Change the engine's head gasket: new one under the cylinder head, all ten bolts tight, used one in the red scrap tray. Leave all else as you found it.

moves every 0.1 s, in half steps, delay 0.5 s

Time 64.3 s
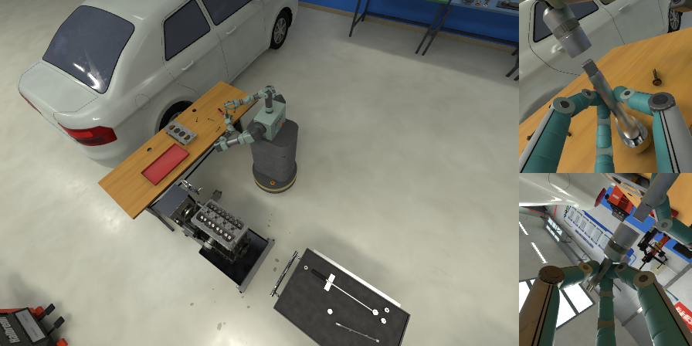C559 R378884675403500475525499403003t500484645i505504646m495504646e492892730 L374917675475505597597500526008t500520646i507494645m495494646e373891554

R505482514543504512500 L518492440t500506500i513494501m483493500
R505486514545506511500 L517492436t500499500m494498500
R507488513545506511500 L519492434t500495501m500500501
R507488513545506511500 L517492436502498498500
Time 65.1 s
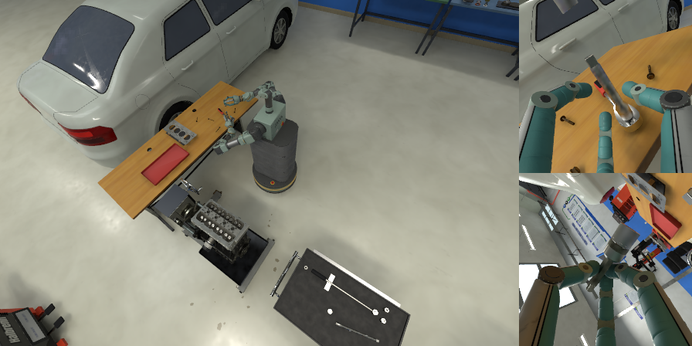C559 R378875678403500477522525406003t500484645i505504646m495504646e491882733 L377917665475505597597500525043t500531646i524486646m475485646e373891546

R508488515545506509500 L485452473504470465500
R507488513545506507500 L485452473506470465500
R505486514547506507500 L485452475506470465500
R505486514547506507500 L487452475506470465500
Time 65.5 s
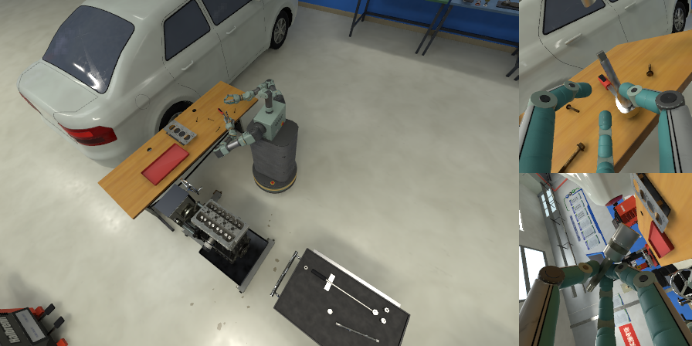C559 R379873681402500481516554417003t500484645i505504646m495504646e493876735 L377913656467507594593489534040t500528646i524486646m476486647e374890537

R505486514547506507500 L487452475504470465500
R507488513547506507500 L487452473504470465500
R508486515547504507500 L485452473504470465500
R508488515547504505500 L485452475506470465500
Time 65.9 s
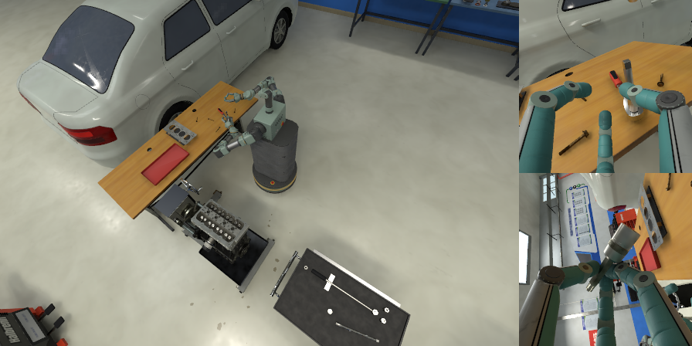C559 R380872684401500484511575435003t500484645i505504646m495504646e494870736 L374905651452512587582469549040t500528646i524486646m476486647e374889536

R508486515547504505500 L485452475506470465500e489478531
R505488514547506505500 L485452475504470465500
R505486514547506505500 L485452475504470463500
R505488514547506505500 L485452475504470463500
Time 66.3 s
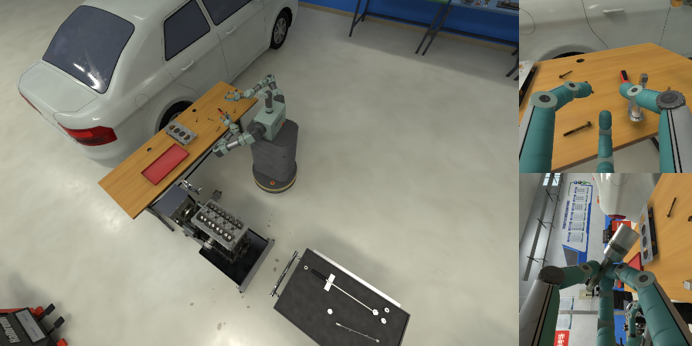C559 R381870686401500487505591459003t500484645i505504646m495504646e495865737 L371897647441521578564452561040t500528646i524486646m476486647e373888539

R507488513547506505500 L485452475504468463500
R507488513547506505500 L485452475504468465500
R507486513547504503500 L485452475504470465500
R507486513547504503500 L485452473504470465500
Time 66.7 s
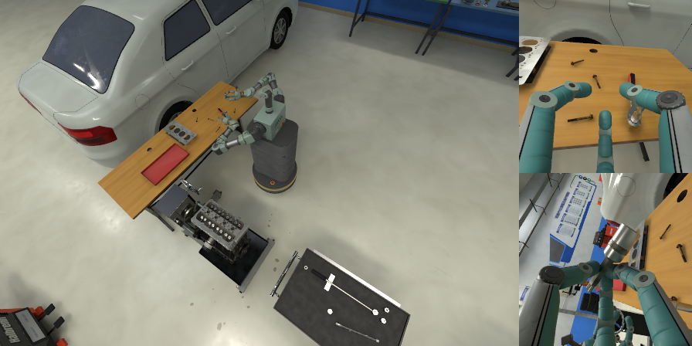C559 R382868689401500490501599485003t500484645i504504646m495504646e496860738 L368890642434532568540439568040t500528646i524486646m476486647e371884544

R508486515549504503500 L485452473504470465500
R505486514549506503500 L483450474504470463500
R505486514549506503500e498464496 L483452476506470463500
R505488514546506501500 L483452474506470463500
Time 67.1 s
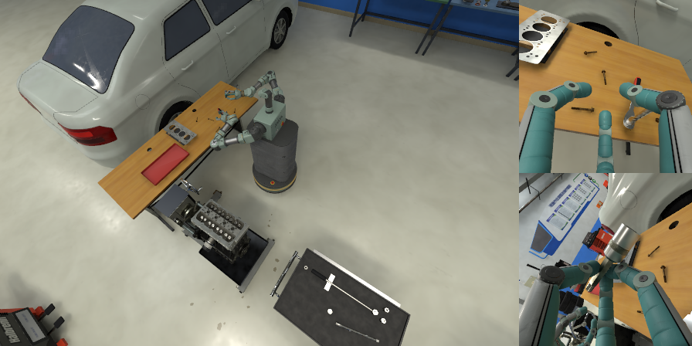C559 R383867692400500493499599513003t500484645i504504646m495504646e497855738 L365882638431545556513431571040t500528646i524486646m476486647e368875549

R505488514546506501500 L483452474506470465500
R505488514546506501500 L483452472504470465500
R505488514546506501500 L483452474504470465500
R507486513548506499500 L483452474504470463500
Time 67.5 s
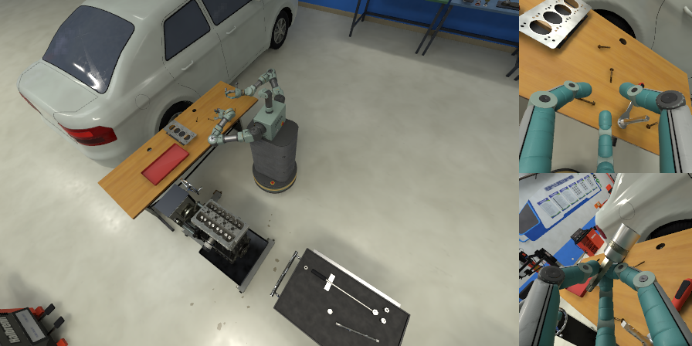C559 R383865695400500496498593538003t500484645i504504646m495504646e498851738 L362875634432557547489429570040t500528646i524486646m476486647e367865550

R508486515548506499500 L483450474504470463500
R507486513548504499500 L483450474504470463500
R505488514546504499500 L483450474506470465500
R505488514544504499500 L483454476507472467500
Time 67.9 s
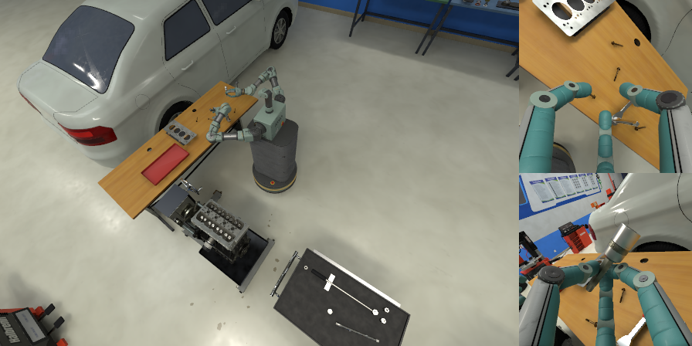C559 R384864698400500499499578562003t500484645i504504646m495504646e498845737 L359868629438569537462432563040t500528646i524486646m476486647e367851548

R505490508530504499500 L488468481504482477500
L495482488
R502496498504502500500 L502494496500498498500
hold
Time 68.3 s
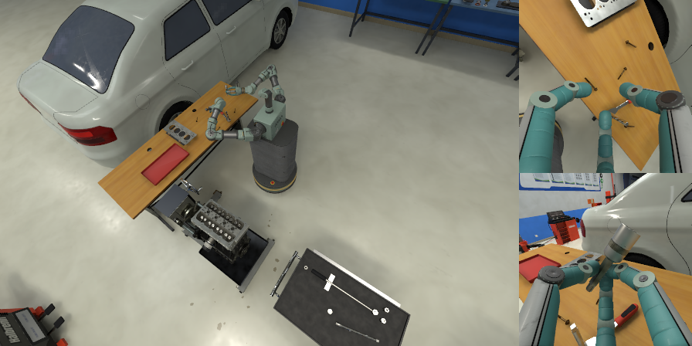C559 R385862700400500502501557582003t500484645i504504646m495504646e499840737 L356860625449581529438442552040t500528646i524486646m476486647e369840545

hold
hold
B496502504
B489507512
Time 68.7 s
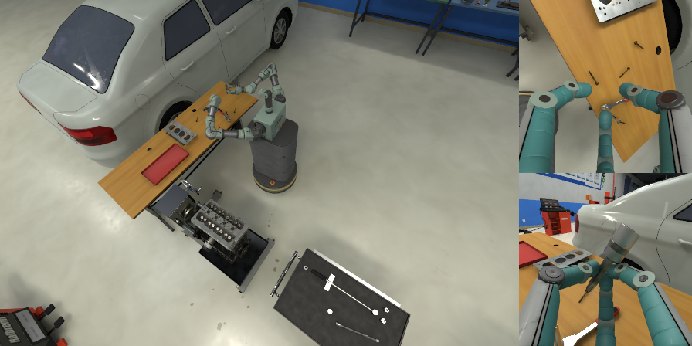C559 R386861702400500504503543590003t500484645i504504646m495504646e500837736 L354856622457586526426450544040t500528646i524486646m476486647e370834544

B479512522
L505494487 B470517530
B462521538
B455525546
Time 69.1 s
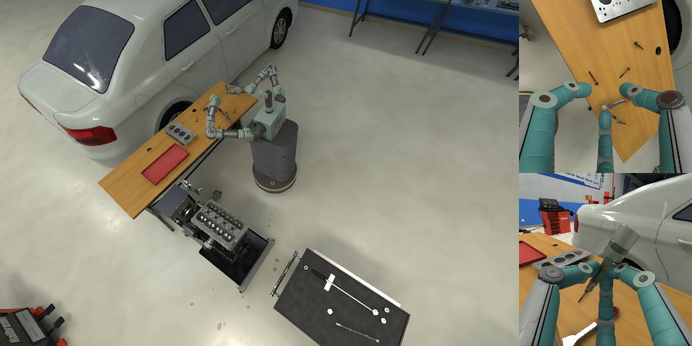C559 R385861702400500504504543590003t500484645i504504646m495504646e500837736 L354856622456586526426449544040t500528646i524486646m476486647e370834544

B448528553
B443530558
B438532563
B435534566
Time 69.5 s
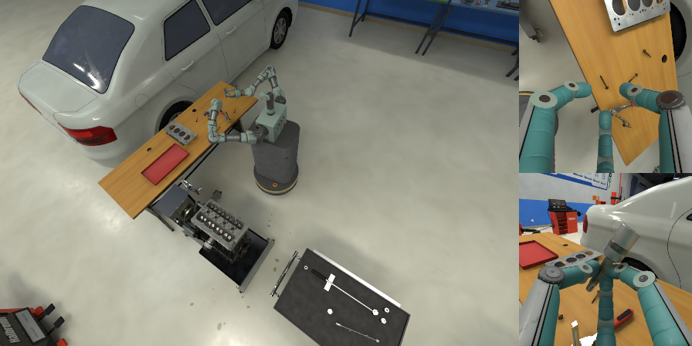C559 R384861686400500498498543590003t500484645i504504646m495504646e497836729 L358856605455586522423449539040t500528646i524486646m476486647e377833530

B433535568
B433535568
B433535568
R502498504 B435534566
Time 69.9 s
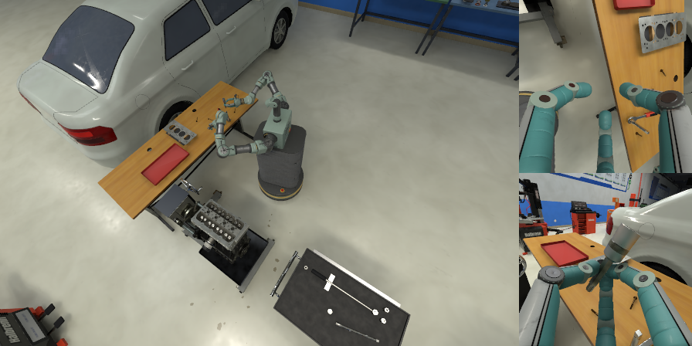C559 R385861643402500481483543589003t500484645i504504646m495504646e489836703 L373856558452586515418449525040t500528646i524486646m476486647e407833486

B438532563
B443530558
B448528553
B455524546
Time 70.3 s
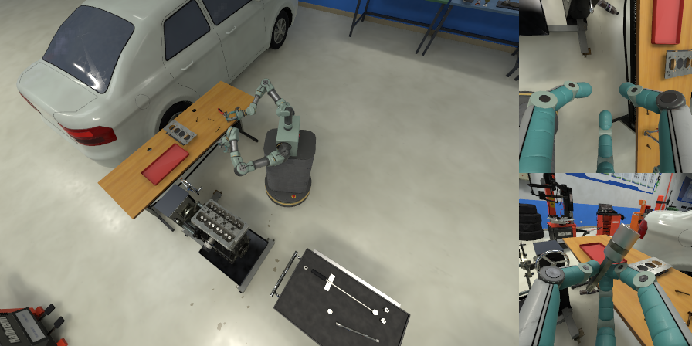C559 R393861602406500465468543585003t500484645i504504646m495504646e486836682 L395856516450586507415449511040t500528646i524486646m476486647e436833455

B463520538
B472516529
B480512521
B489507512
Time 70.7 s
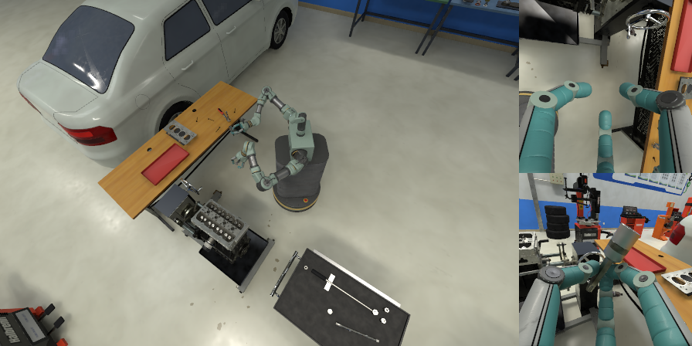C559 R409860562414500450455543578003t500484645i504504646m495504646e486837656 L426855478449586498414449497040t500528646i524486646m476486647e477834424

B496503505
B499505503
B499511506
B498519510
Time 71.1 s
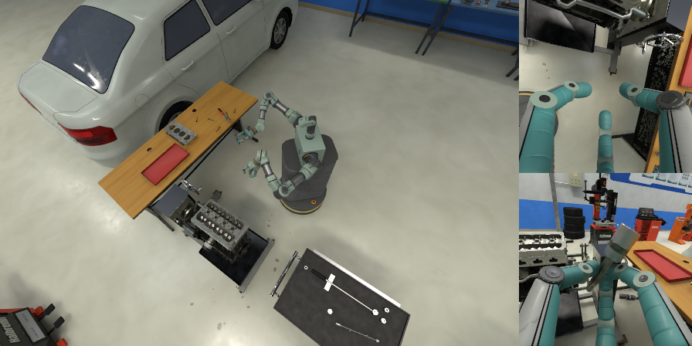C559 R421860540419500441447543573003t500484645i504504646m495504646e489837639 L446855458450586493415449488040t500528646i524486646m476486647e505834408

B498525515
B497532519
B496538522
B494544525
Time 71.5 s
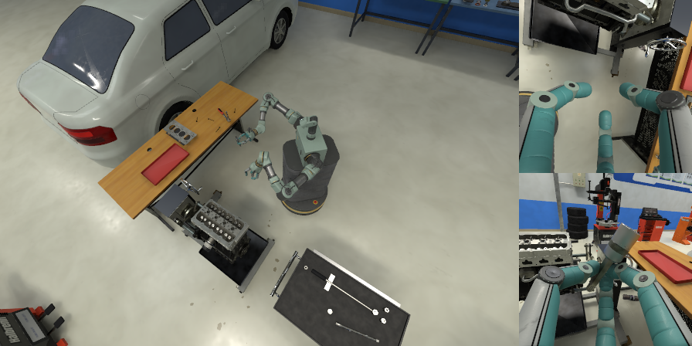C559 R422861537420500440446543572003t500484645i504504646m495504646e489837635 L448856455450586492415449487040t500528646i524486646m476486647e511834405

B494548528
B493554532
B493559535
B491563538
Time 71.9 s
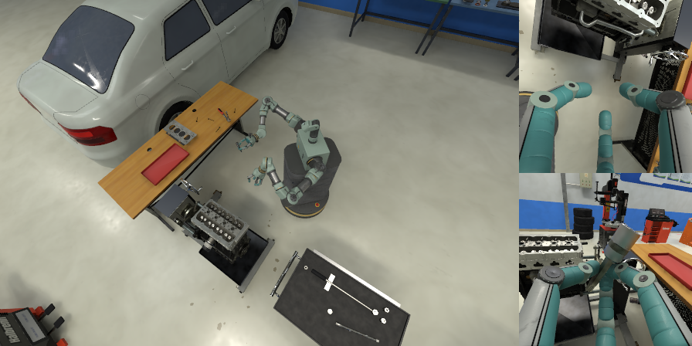C559 R425861519423500436442543570003t500484645i504504646m495504646e487836623 L455855439450586490416449483040t500528646i524486646m476486647e518834393

B491567540
B490571541
B490574543
B489575545
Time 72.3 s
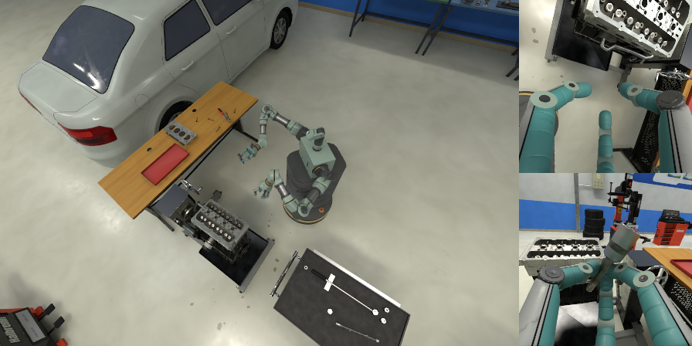C559 R433861484429500429436543564003t500484645i504504646m495504646e485837590 L470856407452586485417449475040t500528646i524486646m476486647e539834365

B489577546
B489579546
B489580547
B489580548
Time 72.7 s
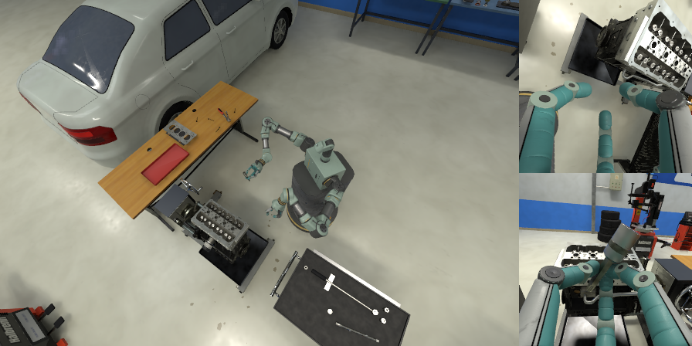C559 R444861447436500423430543558003t500484645i504504646m495504646e486837563 L489856374453586480420449467040t500528646i524486646m476486647e558834343

B489580548
B489579546
B489578545
B489576544
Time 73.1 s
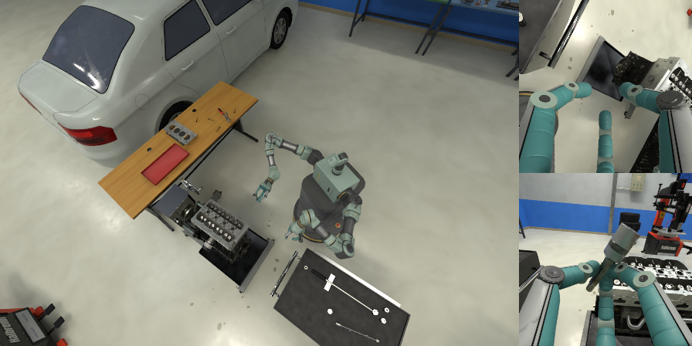C559 R465861402447500415424543548003t500484645i504504646m495504646e491837523 L518856334456586475425449457040t500528646i524486646m476486647e590833313

B489573544
B490570542
B491566539
B492562536
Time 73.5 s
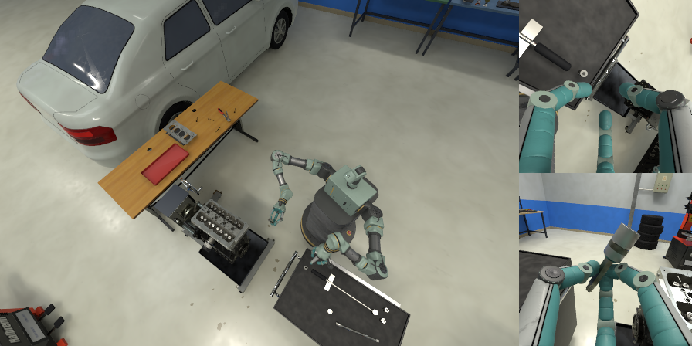C559 R491861358458500409418543538003t500484645i504504646m495504646e502837481 L553856298460586469431449448040t500528646i524486646m476486647e627833286

B492558534
B493553532
B494548528
B495542525
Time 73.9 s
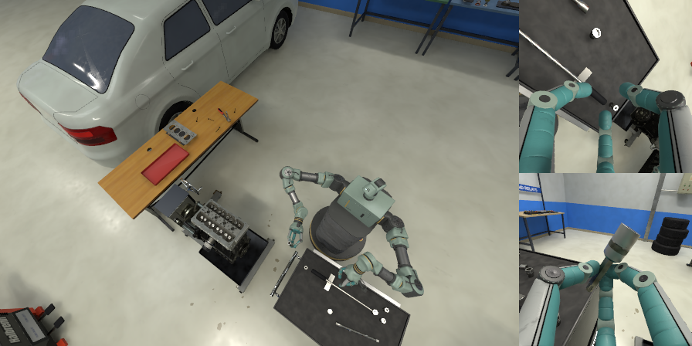C559 R521861321469500405414543528003t500484645i504504646m495504646e517837445 L590856269463586465438449440040t500528646i524486646m476486647e665833266

B496537521
B497530518
B498524514
B498518511
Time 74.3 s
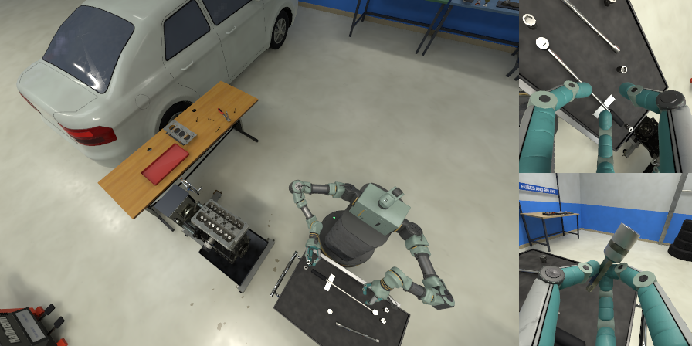C559 R547861295478500402412543520003t500484645i504504646m495504646e531837417 L620856250467586462444449435040t500528646i524486646m476486647e696834254

B499511506
hold
hold
hold
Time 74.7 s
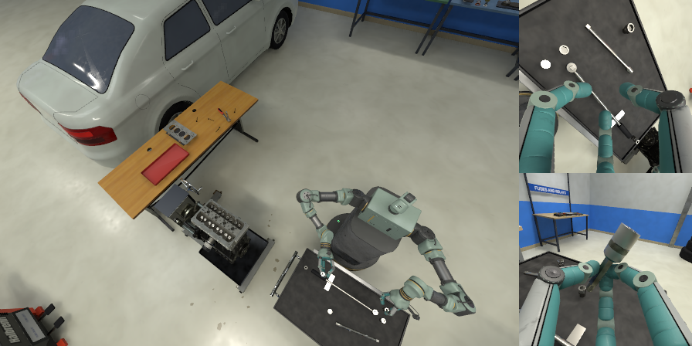C559 R564861281484500401411543515003t500484645i504504646m495504646e542837400 L639856240469586460448449431040t500528646i524486646m476486647e717834247

hold
hold
hold
hold
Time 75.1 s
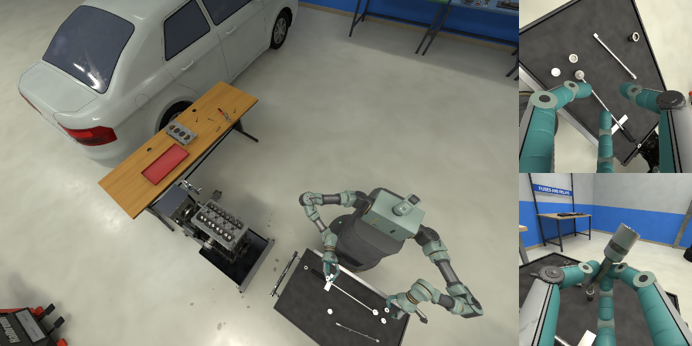C559 R568861277485500401411543514003t500484645i504504646m495504646e546837394 L644856237470586459449449431040t500528646i524486646m476486647e724834245

hold
hold
B501499500
B508493502
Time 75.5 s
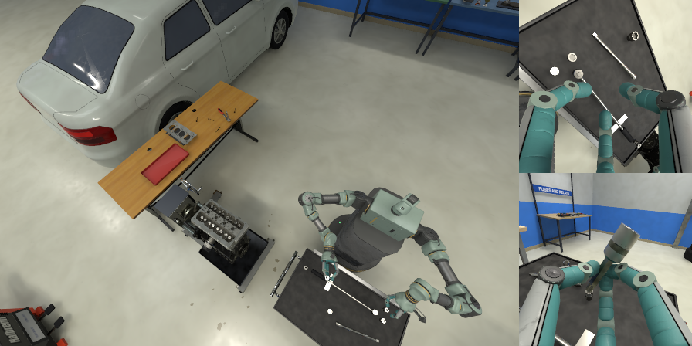C559 R568861277485500401411543513003t500484645i504504646m495504646e546837394 L644856237470586459449449431040t500528646i524486646m476486647e723834245

B519484506
B528477509
B528477508
B519484505
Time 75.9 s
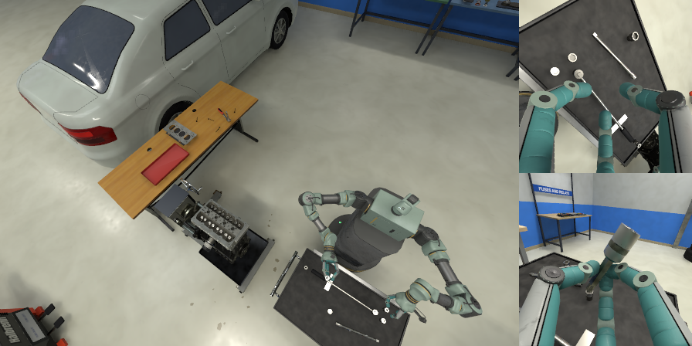C559 R568861277485500401411543513003t500484645i504504646m495504646e546837394 L644856237470586459449449431040t500528646i524486646m476486647e723834245

hold
hold
hold
hold
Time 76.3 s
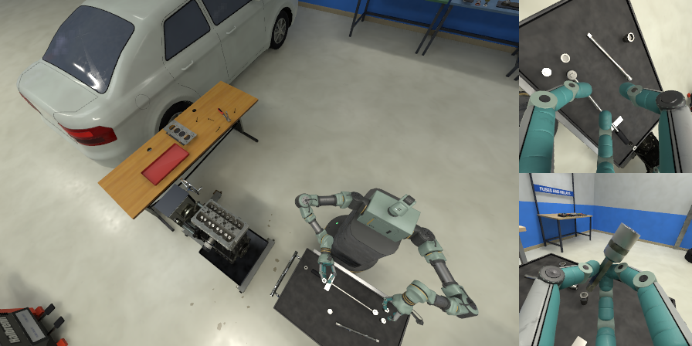C559 R560861273487500401410543512003t500484645i504504646m495504646e538837390 L637856234470586459450449430040t500528646i524486646m476486647e717834244

hold
hold
hold
hold
